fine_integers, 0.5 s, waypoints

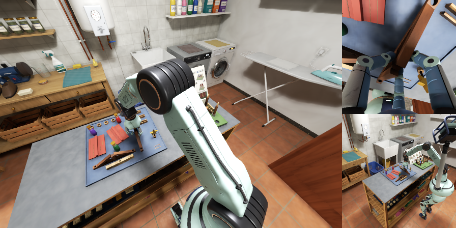R 506 162 76, 0 0 -100, -7 -100 0, 15, tips 0 -16 146, 13 8 146, -13 8 146. Base. Camera 41 171 684, 60 -33 -73, -48 -87 0
50596,16240,7589,-31389,1096,12,1545,0,-1608,14611,1333,811,14563,-1339,780,14557,0,0,0

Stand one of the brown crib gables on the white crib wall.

50579,16239,8391,-31398,1096,55,18,0,-252,13908,-212,-247,13615,162,-119,13657,-2,7,1
